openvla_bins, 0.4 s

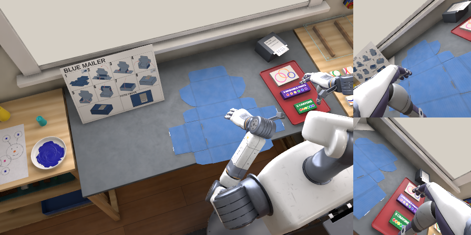R 587 -112 1340, 0 46 89, -43 -80 41, 96, tips 15 -12 123, 21 106 124, 4 106 125, -13 107 122, -28 104 102. L 272 35 1299, 0 46 89, 43 80 -41, 96, tips 15 12 123, 21 -106 124, 4 -106 125, -13 -107 122, -28 -104 102. Base. Camera 1349, 0 -46 -89

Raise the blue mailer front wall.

128 128 128 128 128 128 255 128 128 128 128 128 128 128 128 128 128 128 128 128 128 128 128 128 128 128 128 128 255 128 128 128 128 128 128 128 128 128 128 128 128 128 128 128 134 161 99
